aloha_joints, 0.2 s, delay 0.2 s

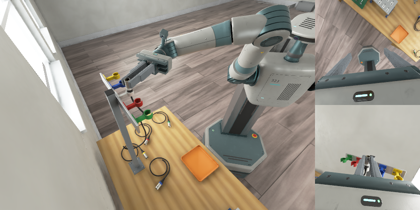R joints 144 2 97 107 134 74 69, 552 -715 569, 92 -39 -1, -39 -92 0, 18. L joints 140 5 -103 69 -41 101 -116, 521 -38 475, 0 0 -100, 0 -100 0, 128. Torso joints 566. Camera 903 -535 854, -67 -17 -72, -20 98 -5
[2.439, 0.088, -1.789, 1.209, -0.721, 1.770, -2.028, 1.00, 2.516, 0.040, 1.698, 1.874, 2.332, 1.298, 1.210, 0.14, 0.566]

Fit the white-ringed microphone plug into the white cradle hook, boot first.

[2.439, 0.087, -1.789, 1.208, -0.721, 1.770, -2.029, 1.00, 2.506, 0.046, 1.706, 1.890, 2.347, 1.311, 1.190, 0.00, 0.566]
